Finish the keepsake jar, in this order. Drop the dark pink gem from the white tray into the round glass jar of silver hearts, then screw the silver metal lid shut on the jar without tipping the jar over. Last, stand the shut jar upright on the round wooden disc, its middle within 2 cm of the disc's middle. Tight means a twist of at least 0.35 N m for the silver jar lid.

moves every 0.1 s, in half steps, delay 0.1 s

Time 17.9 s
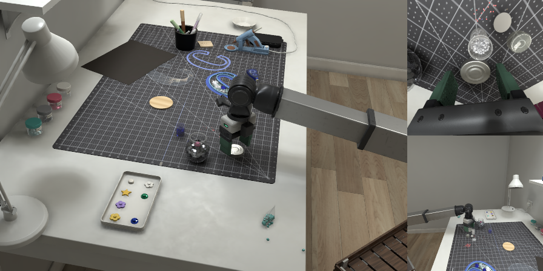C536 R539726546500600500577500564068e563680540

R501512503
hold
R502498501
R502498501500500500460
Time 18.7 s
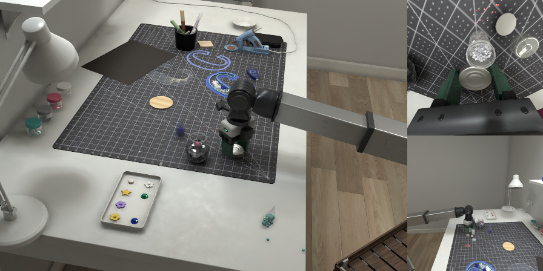C536 R539728546500600500577500564052e563683540

R502498501500500500490
hold
hold
hold
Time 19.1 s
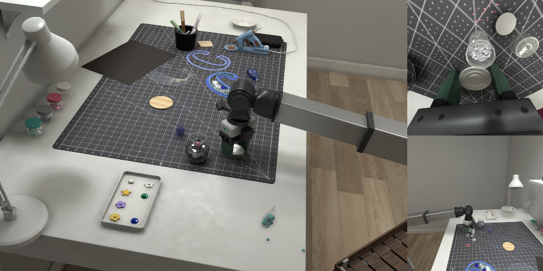C536 R539729546500600500577500564052e563683540

hold
hold
hold
hold
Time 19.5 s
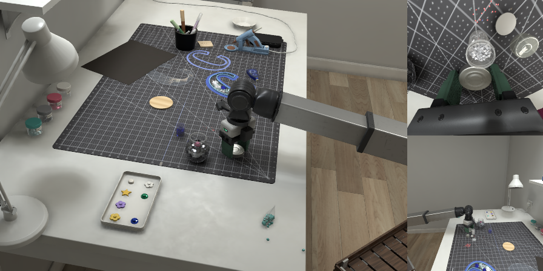C536 R539729546500600500577500564052e563683540

hold
R499476502
R499452502
R498422499500498500500
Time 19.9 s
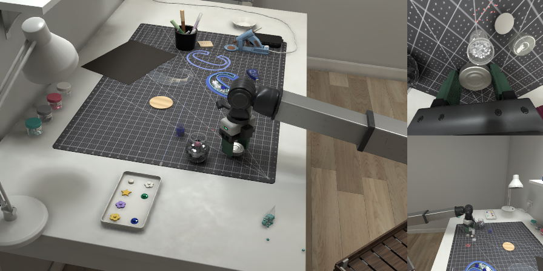C536 R539727546500600500577500564052e563682540

R493404496500494500500
R477406488500482500500
R458424481500470500500
R449450476500464500500
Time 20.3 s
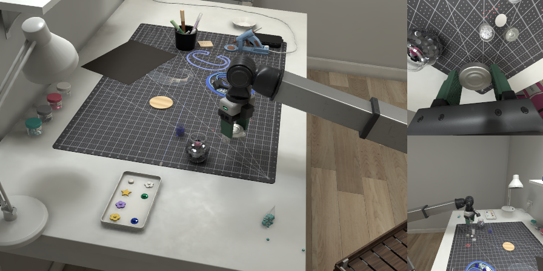C536 R535707544500600500571500571052e560666539

R447468475500462500500
R447484473500462500500
R447494473499462502500
R453500478497466501500
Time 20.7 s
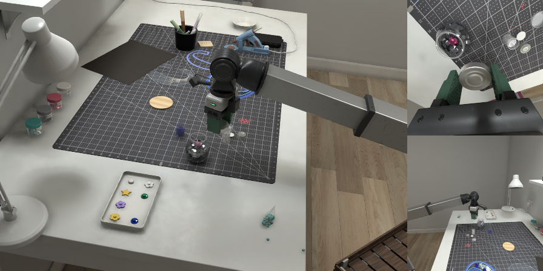C536 R523702538500600501548499588052e549659534

R463500484498472499500
R480498490500484500500
hold
hold
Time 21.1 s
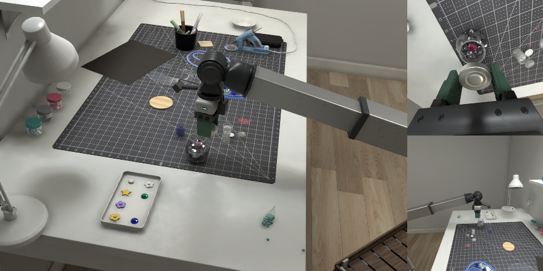C536 R517702534500600500533500594052e541659531

hold
hold
hold
hold
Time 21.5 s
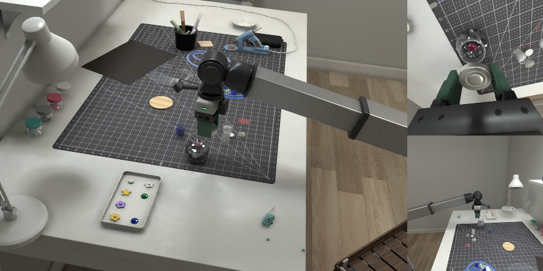C536 R517702534500600500533500594052e541659530

hold
hold
hold
hold
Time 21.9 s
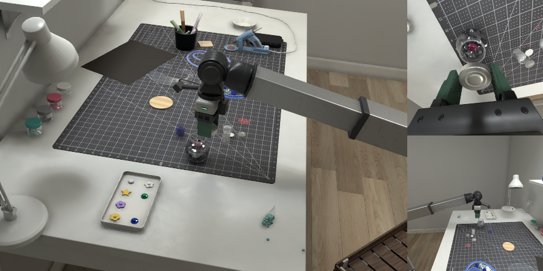C536 R517702534500600500533500594052e541659530

hold
hold
R488504505
R475514510
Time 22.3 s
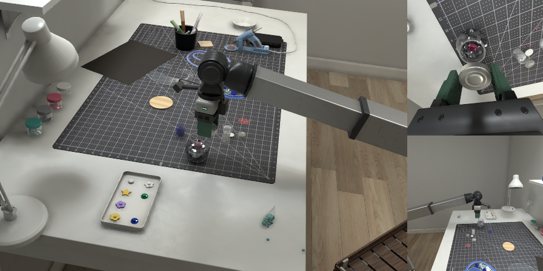C536 R517702535500600500533500594052e541659530

R469522513
R472526511
R483524507
R495520504
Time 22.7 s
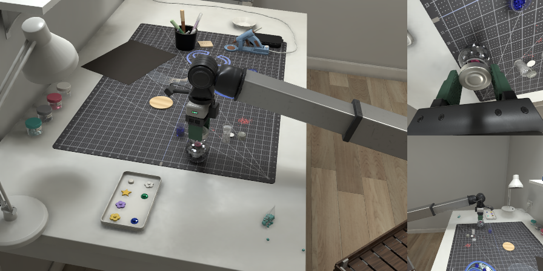C536 R510708536500600500533500594052e535663532

R501514503
R502510501
R502514501
R502516501
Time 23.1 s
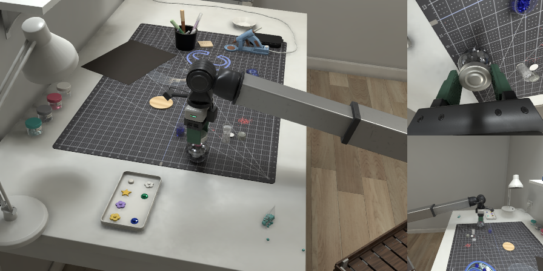C536 R510710537500600500533500594052e534666533

R502512501
hold
hold
hold
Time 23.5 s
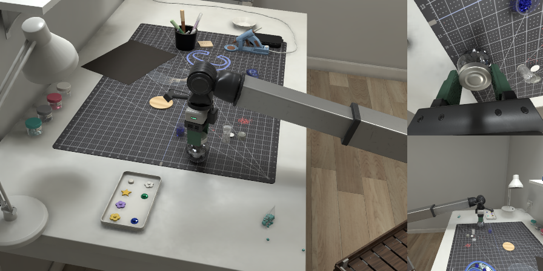C536 R510711537500600500533500594052e535667532

hold
hold
hold
hold
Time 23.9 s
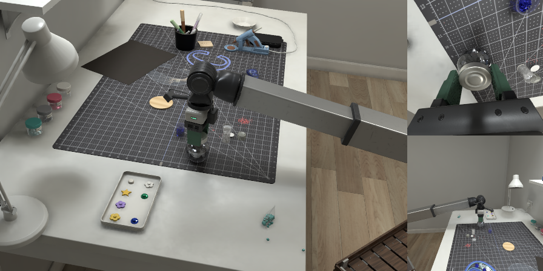C536 R510711537500600500533500594052e535667532

hold
R499508502500524500500
R499508502500550500500
R499508502500576500500
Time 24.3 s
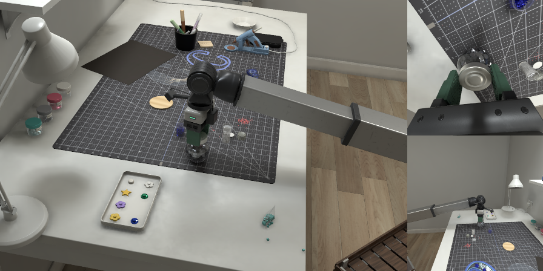C536 R510711537500600500544500590052e535667532

R501510503500596500500
R501510503500606500500
R501510503498608499500
R499510502498610499500
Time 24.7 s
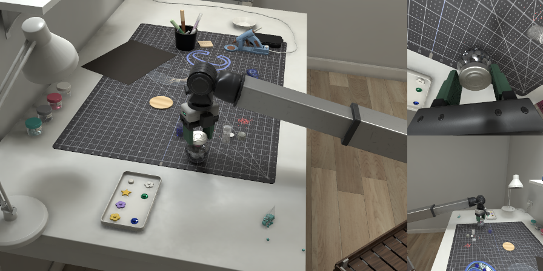C536 R510712536499600500591500541052e535668532

R501510503500610500500
R501510503500608500500
R501510503500608500500
R500510504500608500500
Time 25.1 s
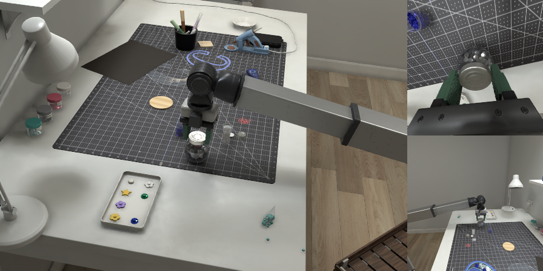C536 R510712536500600500593500464052e535668532

R500510504500608500500
R500510504500610500500
R501510503500610500500
R501510503500608500500
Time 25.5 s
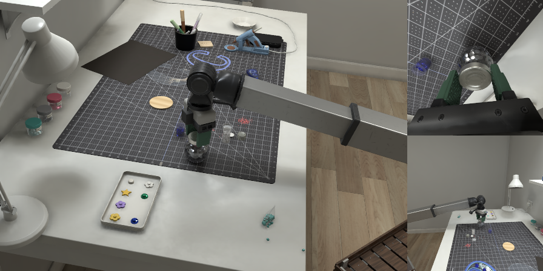C536 R510712536500600500539500408052e535668532

R500510504500608500500
R500512504500608500500
R500512504500610500500
R502514505500610500500
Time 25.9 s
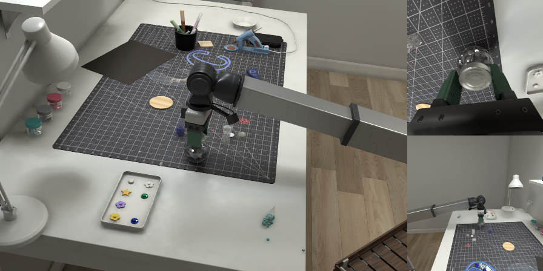C536 R510712536500600500462500407052e535668532

R502518505500608500500
R502520505501608498500
R502522505501608498500
R502524505500610500500
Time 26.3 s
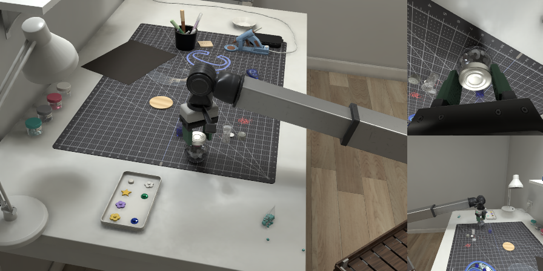C536 R510712536500600500407500462052e534668532

R502524505500610500500
R502522505501608498500
R502522505501608498500
R503522504500602500500
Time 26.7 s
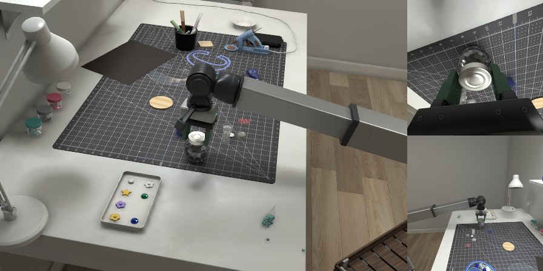C536 R510713537500600500408500539052e534668532

R504520502500594500500
R502518501498580499500
R502516501498568499500
R502510501500548500500
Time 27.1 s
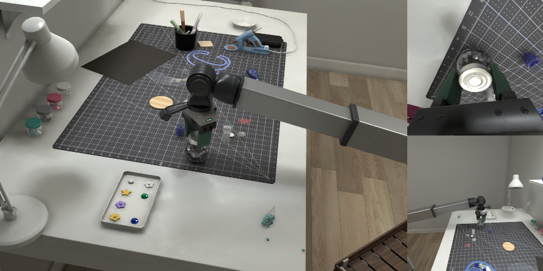C536 R510713537500600500449500586052e534669532

R502506501500528500500
R502504501500514500500
hold
hold
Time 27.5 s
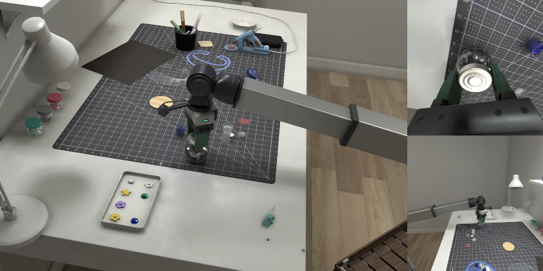C536 R510713537500600500466500594052e535669532

hold
hold
hold
hold
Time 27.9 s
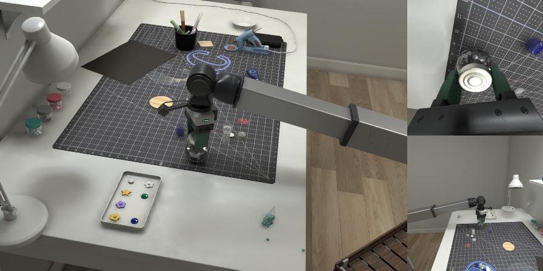C536 R510713537500600500466500594052e535669532

hold
hold
hold
R502502501
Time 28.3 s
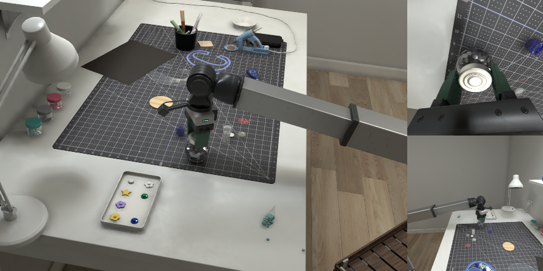C536 R510713537500600500466500594052e535669532

R502500501500500500512
hold
R501498503
hold
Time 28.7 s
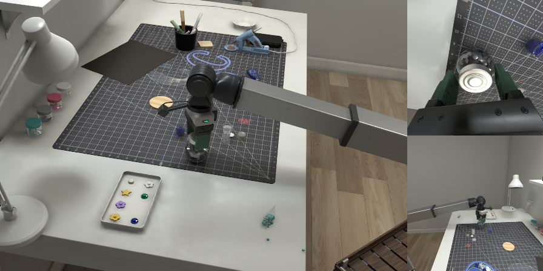C536 R510713537500600500466500594064e535669532

R502494501
R502488501500492500500
R502480501500484500500
R501476503500482500500
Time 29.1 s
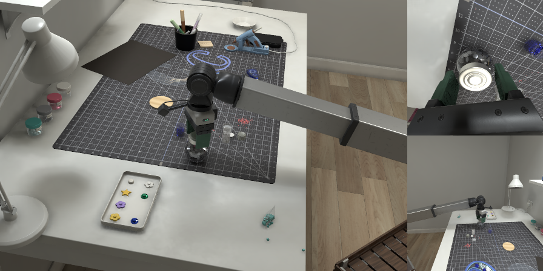C536 R510712537500600500462500593064e535668532

R502478501500482500486
R502484501500482500500
R500492500500482500470
R499496502500482500500
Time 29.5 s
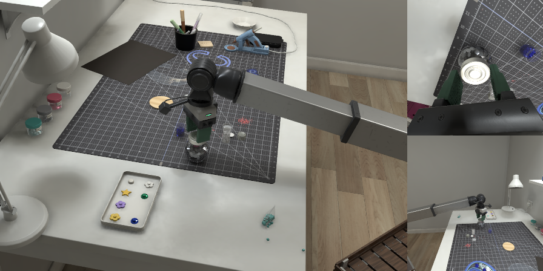C536 R510709537500600500452500588050e535665532

R501498503500482500500
R504500502500482500500
R502506501500482500500
R502512501498488499500
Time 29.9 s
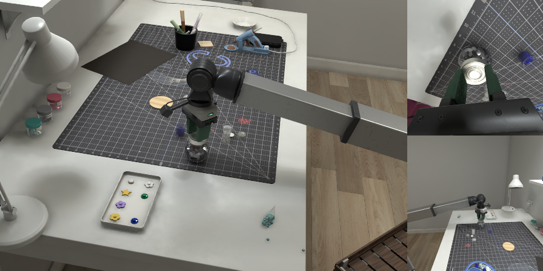C536 R510709537500600500439500579034e535665532

R502516501
R502522501500508500500
R502528501500518500500
R501528503500534500500
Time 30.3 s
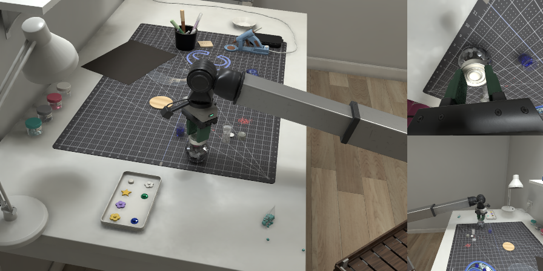C536 R510710537500600500439500579034e534666532

R499528502500550500500
R500528500500558500500
R500528500499558497500
R499522502499546497500
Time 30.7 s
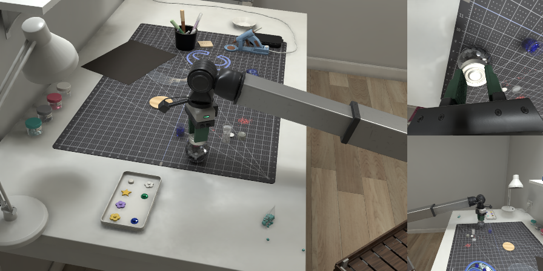C536 R510710537499600500469500595034e535666532

R501514503500532500500
R501502503500518500500
R504492502500508500534
R502490501
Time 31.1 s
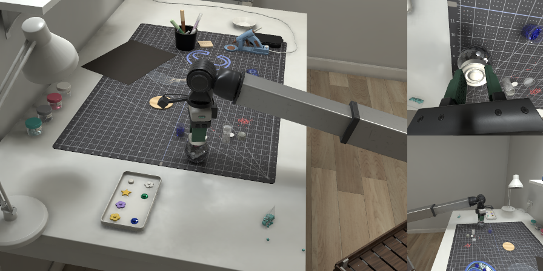C536 R510710537500600500487500599034e534666532

hold
R501496503
hold
R502504501
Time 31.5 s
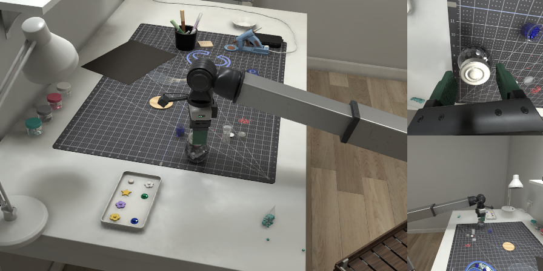C536 R510709537500600500488500599068e535665532

R502512501
R501512503
R501508503
hold
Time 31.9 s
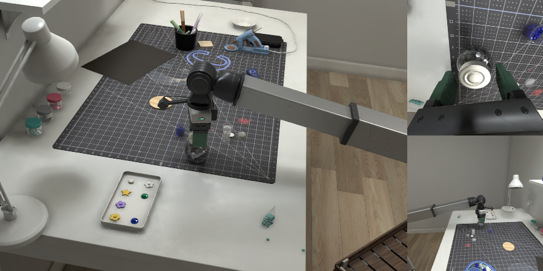C536 R510712537500600500488500599068e535667532

hold
R502498501500500500460
R502498501500500500460
R502498501500500500460
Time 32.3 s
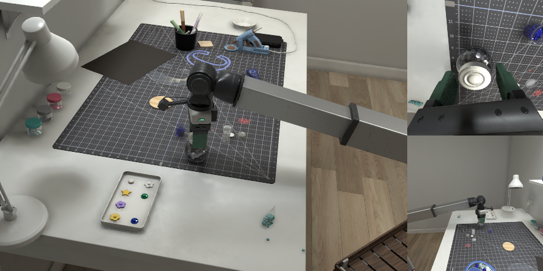C536 R510712537500600500488500599068e535668532

R501496503500500500460
R501496503500500500490
R502498501500500500490
R502496501500500500490
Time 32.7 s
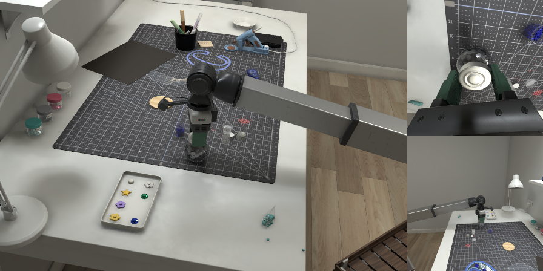C536 R510712537500600500488500599053e535668532

hold
hold
hold
hold
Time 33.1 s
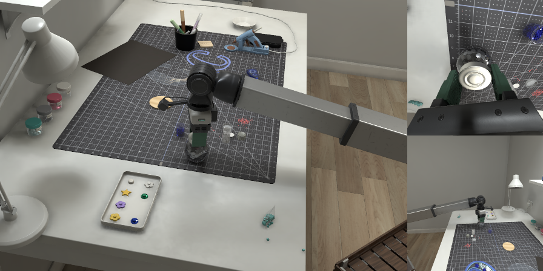C536 R510712537500600500488500599053e535668532

hold
hold
R500478500
R499454502
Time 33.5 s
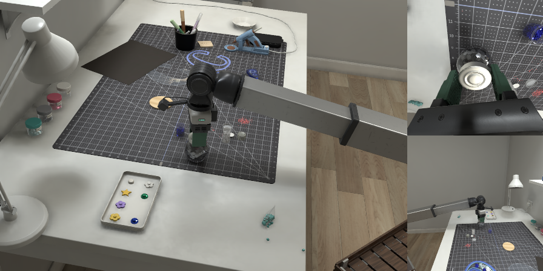C536 R510712537500600500488500599053e535668532

R500430504
R498418513
R484436539
R472462569
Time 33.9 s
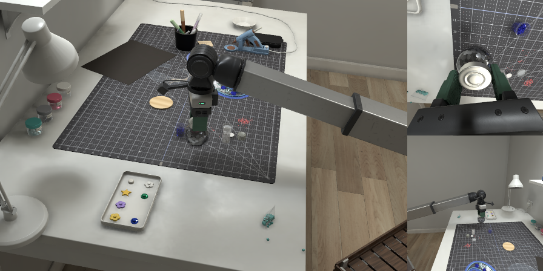C536 R509698538500600500488500599053e534657533

R465484586
R464492589
R463496591
R463496591
